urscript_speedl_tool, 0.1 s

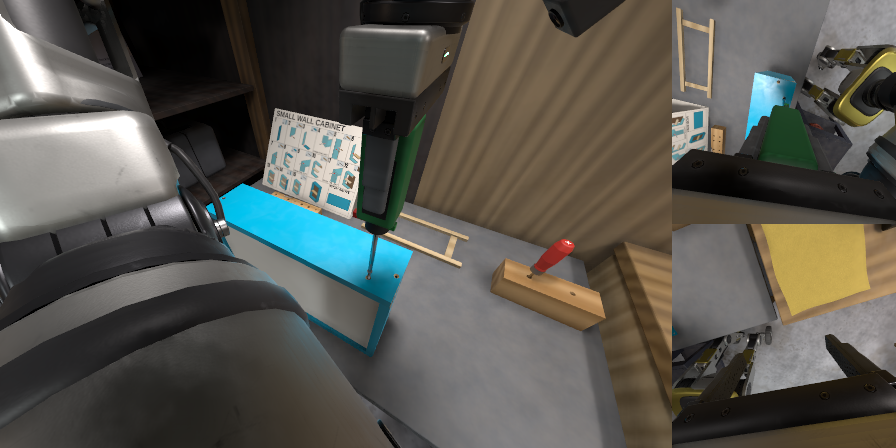R 456 205 -129, 1 100 0, 82 -1 -57, 110. L 49 128 188, 0 100 0, -49 0 -87, 42. Base. Head 50 44. Camera 543, 0 69 72, 100 0 0

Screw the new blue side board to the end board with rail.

speedl(in_tool([0.000, 0.000, 0.000, 0.00, 0.00, 0.00]), a=5) # right
rq_move(1) # right
speedl(in_tool([-0.004, 0.001, 0.004, 0.00, 0.00, 0.00]), a=5) # left
rq_move(182) # left
set_base([0.000, 0.000, 0.00])
set_head([0.00, 0.00])
